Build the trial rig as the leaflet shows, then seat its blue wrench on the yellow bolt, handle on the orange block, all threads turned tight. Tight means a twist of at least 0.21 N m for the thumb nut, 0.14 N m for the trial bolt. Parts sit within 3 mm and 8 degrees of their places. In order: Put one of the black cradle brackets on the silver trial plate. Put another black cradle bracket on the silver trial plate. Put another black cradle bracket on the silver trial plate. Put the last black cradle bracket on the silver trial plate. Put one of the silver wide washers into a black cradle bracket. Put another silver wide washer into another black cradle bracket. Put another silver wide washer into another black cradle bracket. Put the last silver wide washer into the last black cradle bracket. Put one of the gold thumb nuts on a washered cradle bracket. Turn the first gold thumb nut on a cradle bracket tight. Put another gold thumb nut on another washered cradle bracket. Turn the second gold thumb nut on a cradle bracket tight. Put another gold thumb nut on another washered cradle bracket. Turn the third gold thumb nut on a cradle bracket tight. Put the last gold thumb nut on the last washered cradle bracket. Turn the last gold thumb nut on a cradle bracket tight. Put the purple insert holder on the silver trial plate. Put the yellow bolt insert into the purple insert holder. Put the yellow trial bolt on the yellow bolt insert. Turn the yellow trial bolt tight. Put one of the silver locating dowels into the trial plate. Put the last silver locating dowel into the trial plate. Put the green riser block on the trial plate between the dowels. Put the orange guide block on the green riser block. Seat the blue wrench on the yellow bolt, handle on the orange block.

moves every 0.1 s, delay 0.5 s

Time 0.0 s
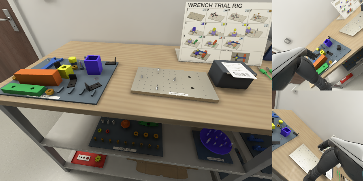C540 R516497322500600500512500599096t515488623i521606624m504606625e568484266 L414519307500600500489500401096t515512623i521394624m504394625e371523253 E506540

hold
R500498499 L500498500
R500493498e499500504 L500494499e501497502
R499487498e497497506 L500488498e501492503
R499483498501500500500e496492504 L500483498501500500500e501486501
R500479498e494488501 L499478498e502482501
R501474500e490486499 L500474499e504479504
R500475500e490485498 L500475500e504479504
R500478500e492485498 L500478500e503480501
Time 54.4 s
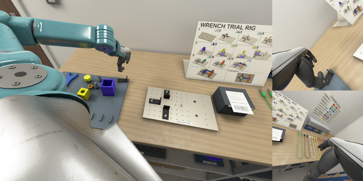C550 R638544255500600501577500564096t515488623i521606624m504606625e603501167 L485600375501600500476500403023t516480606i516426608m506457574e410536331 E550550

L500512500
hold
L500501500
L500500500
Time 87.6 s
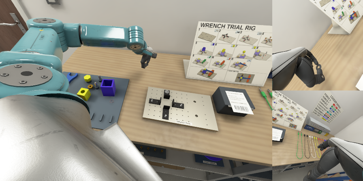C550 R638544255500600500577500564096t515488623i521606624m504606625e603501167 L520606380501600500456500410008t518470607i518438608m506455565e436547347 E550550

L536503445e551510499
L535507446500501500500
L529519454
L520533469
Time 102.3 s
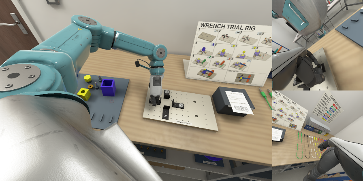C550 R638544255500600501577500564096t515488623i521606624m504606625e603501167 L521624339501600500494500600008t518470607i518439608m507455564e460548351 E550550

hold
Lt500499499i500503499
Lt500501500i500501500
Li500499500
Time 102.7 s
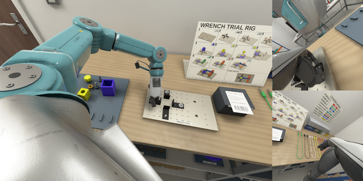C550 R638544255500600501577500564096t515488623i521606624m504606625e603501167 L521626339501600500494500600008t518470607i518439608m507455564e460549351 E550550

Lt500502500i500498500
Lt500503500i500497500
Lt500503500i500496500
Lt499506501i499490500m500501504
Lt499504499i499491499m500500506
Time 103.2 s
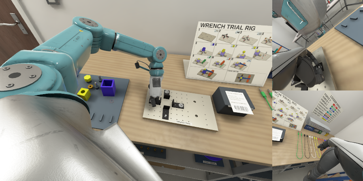C550 R638544255500600501577500564096t515488623i521606624m504606625e603501167 L521626339501600500494500600008t518471607i518439608m507455564e460549351 E550550

Li499495499m500501507
Lt500500499i499500500m500500506
Li500501500
Li500501500
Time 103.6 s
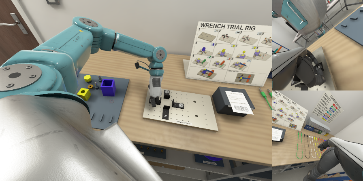C550 R638544255500600501577500564096t515488623i521606624m504606625e603501167 L521626339501600500494500600013t518474607i518435608m507456564e460549351 E550550

L500499500
hold
L500499500
Lm500500501
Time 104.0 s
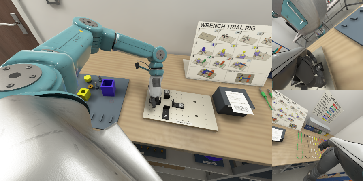C550 R638544255500600501577500564096t515488623i521606624m504606625e603501167 L521626339501600500494500600020t517477606i517429608m507457573e460549351 E550550

hold
hold
L500488500
L500474500
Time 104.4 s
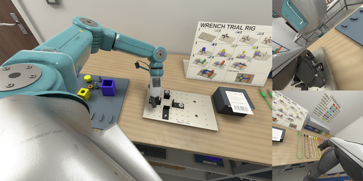C550 R638544255500600501577500564096t515488623i521606624m504606625e603501167 L521625339501600500494500600019t517477606i517429608m507456574e460549351 E550550

L500459500
L498451500500498501500e488479501
L489455500500490501500e475479499
L478467501500480500500
L469483502500472500500
L465494502499468500500
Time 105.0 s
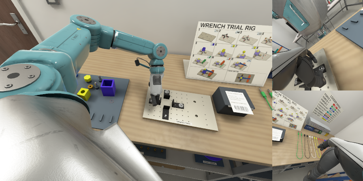C550 R638544255500600501577500564096t515488623i521606624m504606625e603501167 L521618338501600500494500600019t517477606i517429608m507456575e457545352 E550550

L463500502499467500500
L464500502499467500500
L464500502500467501500
L464500502500466501500
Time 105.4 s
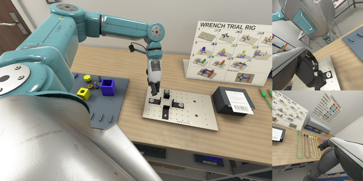C550 R638543255500600501577500564096t515488623i521606624m504606625e603501167 L514601339501600501474499597019t517477606i517429608m507456575e440539349 E550550

L463500501500466500500
L463500501500467500500
L464500502500467500500e464501450
L465502502500468500500e470500450
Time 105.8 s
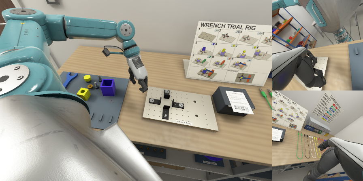C550 R638543255500600501577500564096t515488623i521606624m504606625e603501167 L499600340500600500432500573019t517477606i517429608m507456575e416540337 E550550

L468513501499471500500e478497457
L473527501499476500500e486495469
L485539501500486500500e496500490
L495545501e503503508
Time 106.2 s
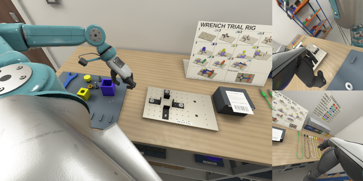C550 R638543255500600501577500564096t515488623i521606624m504606625e603501167 L483600340500600500405500531019t517477606i517429608m507456575e397539316 E550550

L500538501e506504515
L500525500e505504511
L500512500e502502505
hold
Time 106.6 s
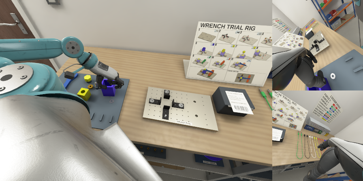C550 R638544255500600501577500564096t515488623i521606624m504606625e603501168 L471608341500600499400500492019t517477606i517429608m507456575e391539304 E550550

hold
hold
hold
L499508498
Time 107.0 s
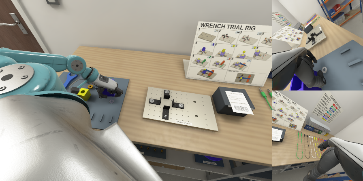C550 R638544255500600501577500564096t515488623i521606624m504606625e603501167 L471622341500600499400500491019t517477606i517429608m507456575e393541308 E550550

L498516497
L499516499
L500512500
L500507500
L500502500
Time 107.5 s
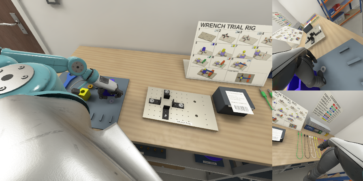C550 R638543255500600501577500564096t515488623i521606624m504606625e603501167 L471623341500600500400500491019t517477606i517429608m507456575e393540309 E550550

L499501500500499501500
Li500500501
L500501500500500500500
hold
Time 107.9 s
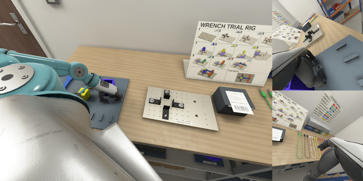C550 R638544255500600501577500564096t515488623i521606624m504606625e603501167 L470629340500600500400500491019t517477606i517430607m507456575e395541311 E550550

hold
Lt500497500i500502501
Lt500495500i500504501
Li500504501
